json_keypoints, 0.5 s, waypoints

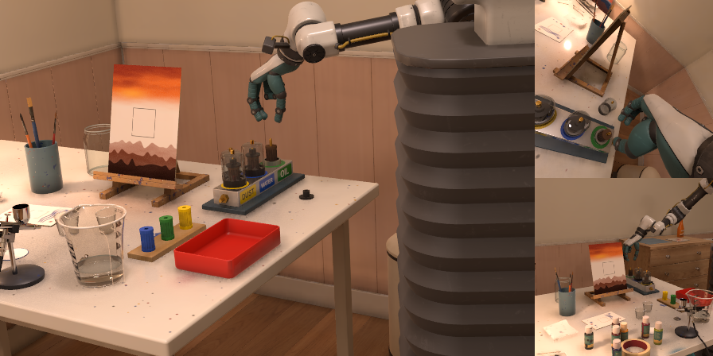R 390 -525 883, 0 0 -100, 81 -58 0, 30, tips 14 25 124, 23 69 125, 6 70 125, -10 40 66, -22 39 59. Base. Camera 205 1306 1338, 10 -95 -31, -99 -9 -6
{"arm": {"points": [390.5, -524.4, 1002.8, 369.6, -510.1, 882.9, 410.2, -538.9, 882.7], "thumb": [14.4, 24.7, 124.5], "index": [23.4, 69.4, 125.4], "middle": [5.8, 69.6, 125.4], "ring": [-9.8, 40.5, 66.0], "little": [-21.6, 38.6, 59.2]}, "base": [0.0, 0.0, 0.000]}

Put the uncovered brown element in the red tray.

{"arm": {"points": [390.6, -523.7, 929.6, 369.6, -509.4, 809.6, 410.7, -538.1, 809.5], "thumb": [14.6, 24.4, 124.0], "index": [24.0, 70.3, 125.6], "middle": [5.7, 70.4, 125.0], "ring": [-9.8, 40.5, 66.1], "little": [-21.4, 38.7, 59.0]}, "base": [0.0, -0.1, 0.000]}
